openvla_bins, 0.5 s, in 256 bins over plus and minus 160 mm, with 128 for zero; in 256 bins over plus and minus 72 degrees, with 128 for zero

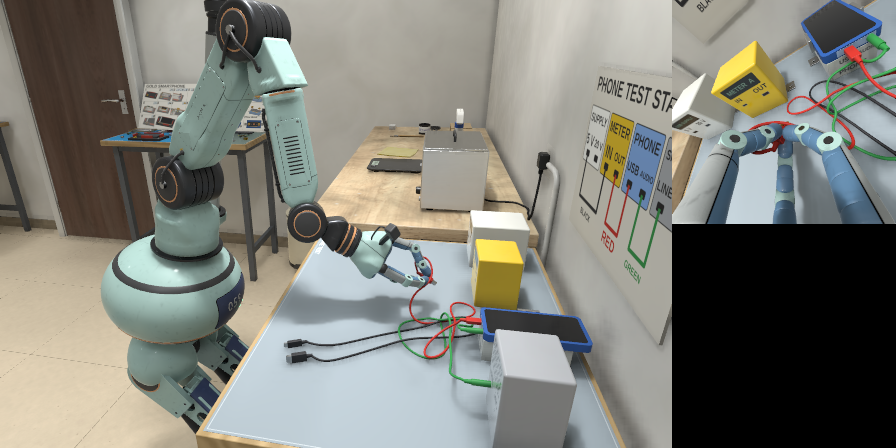R 168 104 865, 89 44 15, -43 90 -8, 3, tips 0 -11 146, 6 3 145, -8 6 147. Base. Camera 489, -2 -93 -38

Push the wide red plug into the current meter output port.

168 128 135 124 125 89 0 128 128 128 128 128 128 128 128 128 128 128 128
